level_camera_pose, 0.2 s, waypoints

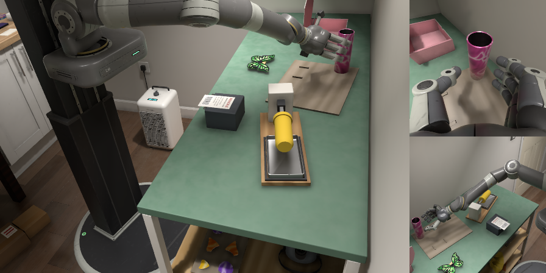R 428 618 1312, 74 50 45, 52 0 -85, 73, tips 0 -49 175, 30 47 178, 0 47 178, -30 47 178. Base. Camera 750, -6 60 79, 99 10 0
R607655578574550545552500415073t500500500i500500500m500500500r500500500 B500500500

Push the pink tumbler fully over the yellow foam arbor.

R610657580574550545552500415073
